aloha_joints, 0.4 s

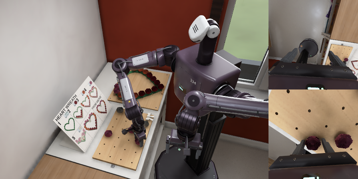R joints 78 31 -112 104 -65 -17 -15, 376 -108 18, -1 0 -100, -5 -100 0, 60. L joints 165 50 -141 126 -79 42 -165, 371 257 385, 0 0 -100, 72 -70 0, 110. Torso joints 804. Base. Camera 768 614 1213, -34 -65 -67, -87 50 -4
[2.887, 0.870, -2.458, 2.196, -1.370, 0.726, -2.876, 1.00, 1.361, 0.539, -1.962, 1.821, -1.129, -0.294, -0.268, 0.54, 0.804, 0.000, 0.000, 0.000]

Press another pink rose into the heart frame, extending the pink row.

[2.886, 0.870, -2.458, 2.196, -1.370, 0.726, -2.876, 1.00, 1.360, 0.545, -1.962, 1.828, -1.123, -0.301, -0.270, 0.31, 0.804, 0.000, 0.000, 0.000]
